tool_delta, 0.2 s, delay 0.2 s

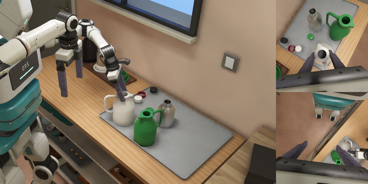R -224 673 985, 0 100 0, 25 0 97, 128. L -26 932 1280, 33 94 -4, -14 0 -99, 61. Base. Camera 1107, 3 58 82, 100 -5 0

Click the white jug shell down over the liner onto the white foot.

R501500500 L500468455502500493492 B500500500
